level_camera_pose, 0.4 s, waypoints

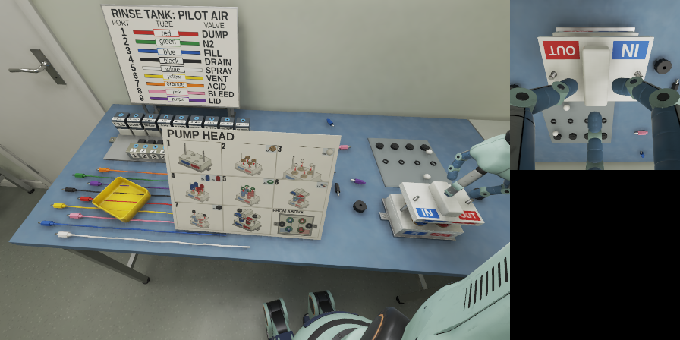R 488 432 276, 0 100 1, -83 -1 56, 45, tips 0 -30 147, 26 15 147, -26 15 147. Base. Head -10 53. Camera 610, 0 80 60, 100 0 0
R622608319500600501417499556045t500500500i500500500m500500500 B500500500 E500500

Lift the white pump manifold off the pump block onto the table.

R622619319500600500417500556082t500481500i516509500m484509500
